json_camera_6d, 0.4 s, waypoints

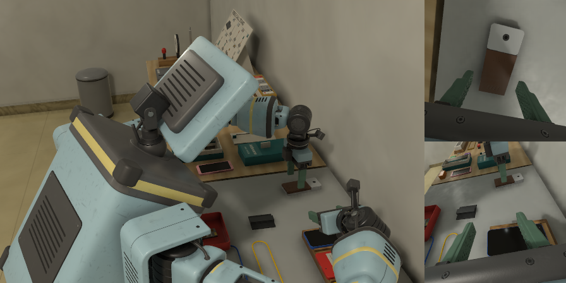R 292 183 1220, -19 -1 98, 97 -16 19, 66. L 266 115 1517, 3 87 49, 26 47 -84, 70. Base. Camera 897, -4 -87 -49
{"right": {"position": [0.292, 0.183, 1.220], "rotation": [-0.152, -0.987, -0.042, 0.969, -0.157, 0.189], "gripper": 0.066}, "left": {"position": [0.266, 0.115, 1.517], "rotation": [0.964, -0.157, 0.214, 0.263, 0.468, -0.843], "gripper": 0.070}, "base": [0.000, 0.000, 0.000]}

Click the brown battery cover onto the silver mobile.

{"right": {"position": [0.292, 0.183, 1.220], "rotation": [-0.152, -0.987, -0.042, 0.969, -0.157, 0.189], "gripper": 0.066}, "left": {"position": [0.213, 0.040, 1.504], "rotation": [0.964, -0.158, 0.214, 0.264, 0.468, -0.843], "gripper": 0.110}, "base": [0.000, 0.000, 0.000]}
